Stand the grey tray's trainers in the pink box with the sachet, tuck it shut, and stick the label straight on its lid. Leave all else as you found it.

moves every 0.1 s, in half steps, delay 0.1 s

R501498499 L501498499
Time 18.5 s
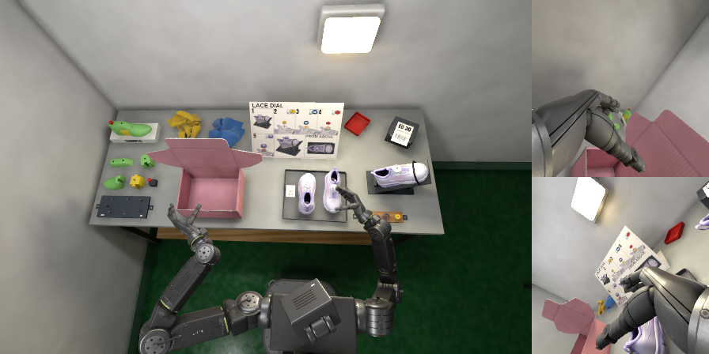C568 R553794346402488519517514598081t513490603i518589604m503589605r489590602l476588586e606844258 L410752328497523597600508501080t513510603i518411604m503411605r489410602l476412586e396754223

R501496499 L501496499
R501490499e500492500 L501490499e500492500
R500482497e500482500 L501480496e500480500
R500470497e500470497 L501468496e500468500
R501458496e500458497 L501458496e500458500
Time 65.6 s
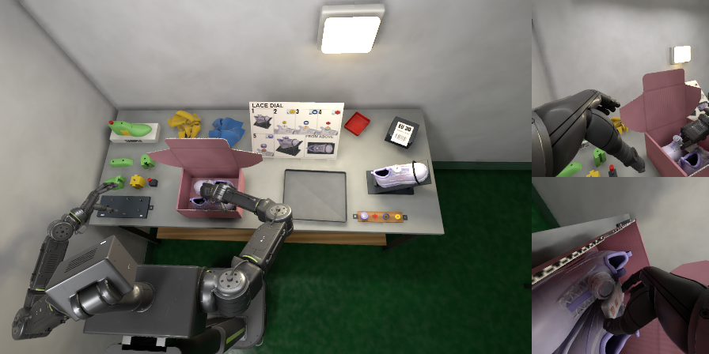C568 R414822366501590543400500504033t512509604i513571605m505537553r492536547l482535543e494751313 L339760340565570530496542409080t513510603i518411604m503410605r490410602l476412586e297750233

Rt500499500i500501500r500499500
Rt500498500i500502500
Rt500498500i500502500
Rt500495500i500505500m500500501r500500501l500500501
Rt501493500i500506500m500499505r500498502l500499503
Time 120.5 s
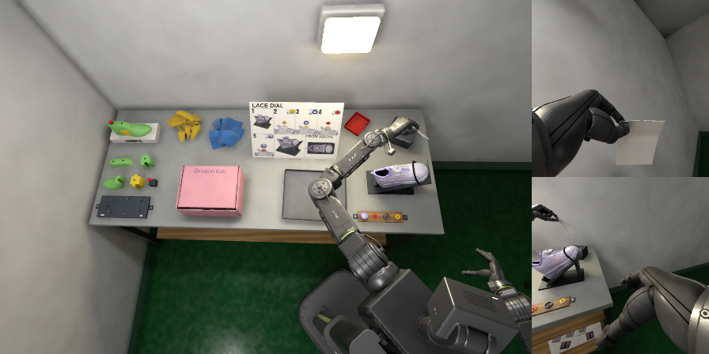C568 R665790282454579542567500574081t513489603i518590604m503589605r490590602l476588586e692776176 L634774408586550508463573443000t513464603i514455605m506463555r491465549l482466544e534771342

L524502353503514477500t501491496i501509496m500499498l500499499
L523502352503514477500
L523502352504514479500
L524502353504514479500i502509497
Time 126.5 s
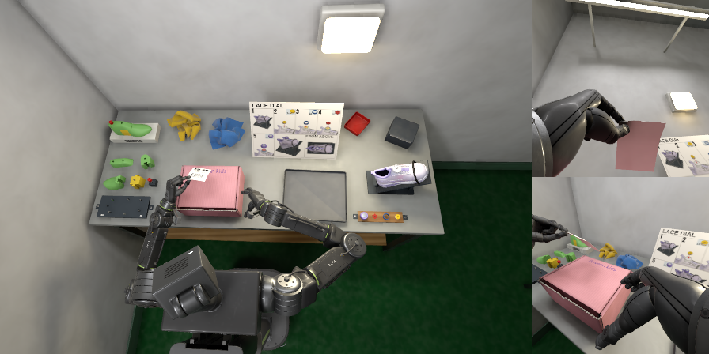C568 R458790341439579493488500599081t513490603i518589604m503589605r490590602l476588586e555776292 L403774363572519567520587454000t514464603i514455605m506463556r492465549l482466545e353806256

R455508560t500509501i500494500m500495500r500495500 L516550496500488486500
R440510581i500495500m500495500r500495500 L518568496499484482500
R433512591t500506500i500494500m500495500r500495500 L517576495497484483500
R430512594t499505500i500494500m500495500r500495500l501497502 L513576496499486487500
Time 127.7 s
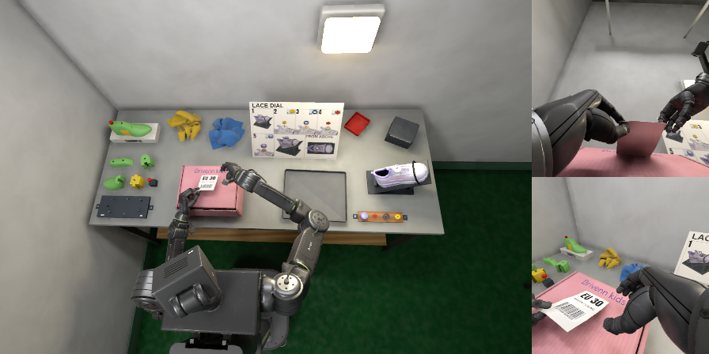C568 R433794374439579492487500599045t513510604i517565605m504570605r490571602l477575592e525780314 L406800359565519574536578449000t514464603i514455605m506463556r492465549l482466545e380815243

Rt500504500i500495500m500495500r500495500l500497500
Rt500504500i500495500m500495500r499495500l500496500
Rt500504500i500495500m500495500r499495500l500495500
Rt500504500i500495500m500495500r500495500
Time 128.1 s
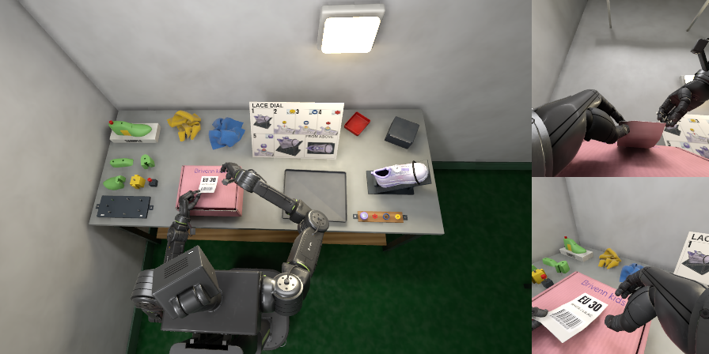C568 R433794374439579492487500599035t513515604i517559605m504564605r490565602l477569592e525780314 L406801357565522573536575445000t514464603i514455605m506463556r492465549l482466545e377813240

R501498499t500504500i500495500m500495500r500495500l500496500
Rt500504500i500495500m500495500r500495500l500496500
Rt500504500i500495500m500495500r500495500l500496500
Rt500504500i500495500m500495500r500495500l500496500
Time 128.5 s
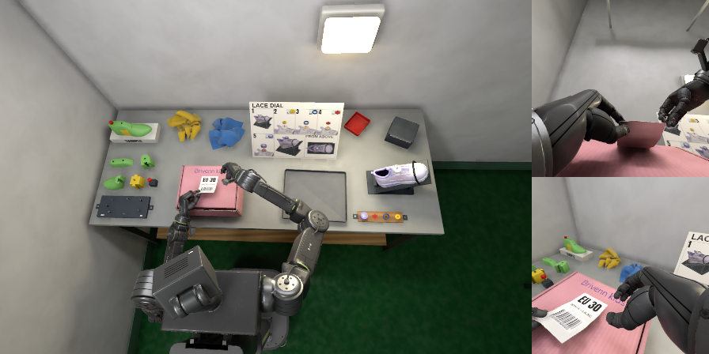C568 R433794374439579492487500599024t513519605i517553605m504558605r489559602l477563592e525780314 L406801357565522573536575445000t514464603i514455605m506463556r492465549l482466545e376813240

R503498500t500504500i500495500m500495500r500495500l500495500 L499500499
Rt500505500i500495500m500495500r500495500l500495500
Ri500495500m500495500r500495500l500495500
Rt500505500i500495500m500495500r500495500l500495500
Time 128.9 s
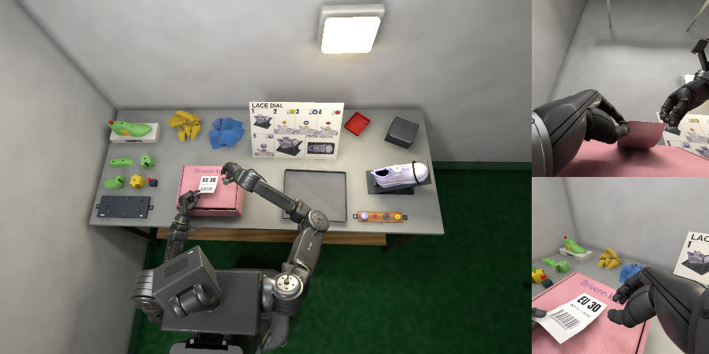C568 R433794374439579492487500599013t513524605i517548605m504552605r489553602l477558592e525780315 L406801357565522573536575445000t514464603i514455605m506463556r492465549l482466545e376813240

Rt500505500i500495500m500495500r500495500l500495500
Rt500505500m500495500r500495500l500494500
Rt500505500m500495500r500495500l500494500
R492502497t500505500m500495500r500495500l500494500e496496504 Lt501494498i501505498
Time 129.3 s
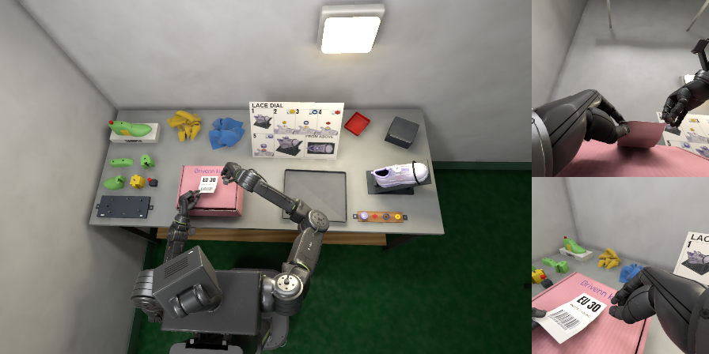C568 R434794375439579492487500599002t513529605i517543606m504546605r489547602l476551592e525780315 L406801357565522573536575445000t514464603i514455605m506463556r492465549l482466545e376813240

R479504498t499505500l500494500 Lm500500499l500500499
R458508500t500505500 Li501506498r500499499
R435514502t500504498i500497499m500499499 Lm500499498l500499499
R418518502t501509497i500494498m500497499 Lr500499499
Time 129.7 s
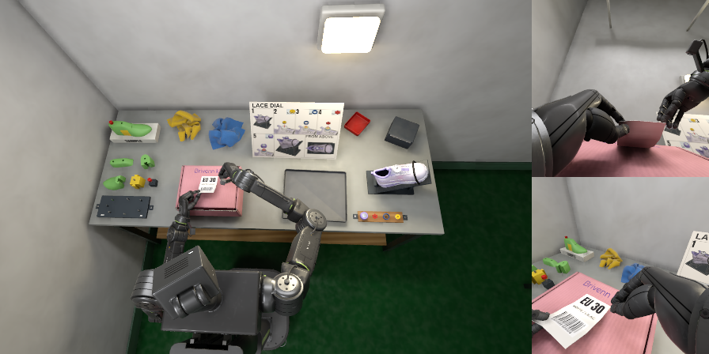C568 R429795375439579492487500599000t513534605i517543606m504542606r489542602l476545592e523780316 L406801357565522573536575445000t514464603i514455605m506463555r492465549l482466544e376813240

R409520502t501513495i499492497m500497498 Lr500500499
R414520500t502518493i499490496m500495498
R424520499t502517493
R443524497m500496498
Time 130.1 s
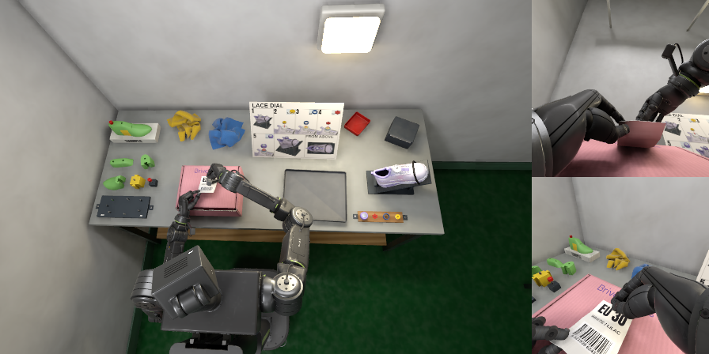C568 R415799375439579492487500599000t512537604i518542605m503541605r489542602l476544592e510781318 L405801357565522573536575445000t514464603i514455605m506462554r492464548l482465544e376813240

R462528495t502511496i499492497m500497499
R479530496t502509497i498494498m500498499
R487532493t502507497e490508496
R494530494t502506498i499495498m501499499
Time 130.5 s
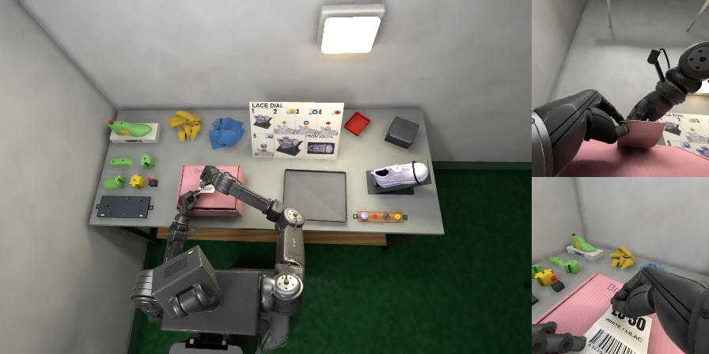C568 R408804375439579492487500599000t512537604i518542605m503541605r489542602l476544592e503783318 L405801357565522573536575445000t514464603i514455605m506462554r492464548l482465544e376813240

R496524496t502509497i500494498m501498499
R497516497t502512495i500493497
R499512496
Rm500497498 Lt500497499i500503499
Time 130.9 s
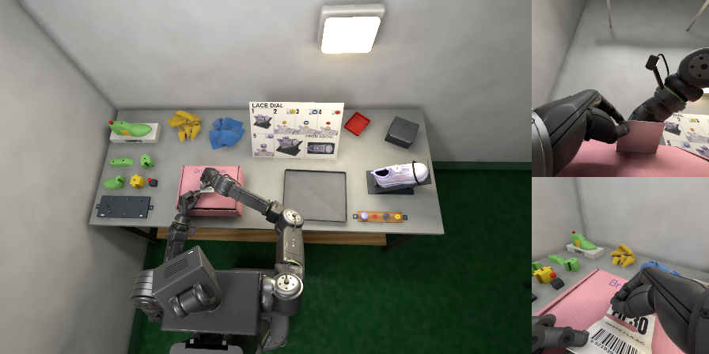C568 R407807375439579492487500599000t512537604i518542605m504541605r490540601l477544592e502784317 L406801357565522573536575445000t513464603i514455605m506462554r492464548l482465544e376813240

Rt503516493i498490496m500496497 Lt500499500i500499500
Lt500501500
Lt500502500i500498500
Rm501496498 Lt501502500i500498500
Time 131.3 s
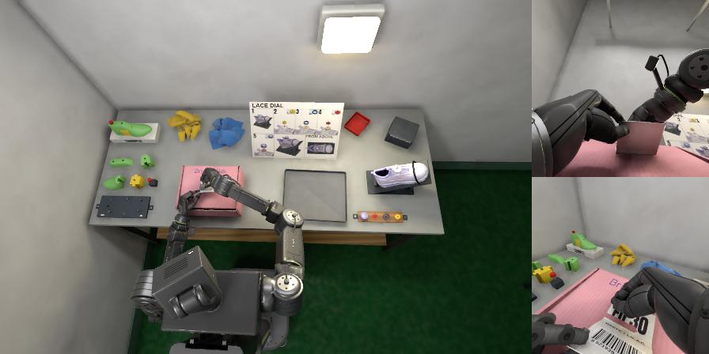C568 R407808375439579492487500599000t512539603i518543606m503541605r490540601l478543592e502784317 L406801357565522573536575445000t513465604i514454605m506462554r492464548l482465544e376813240

Rt503514494 Lt501503500i500497500
Lt501509500i499492500m500500502r500500501l500500501
Lt500511500m500501506r500500503
Rt503514494 Lt499512500r500500504l501502503
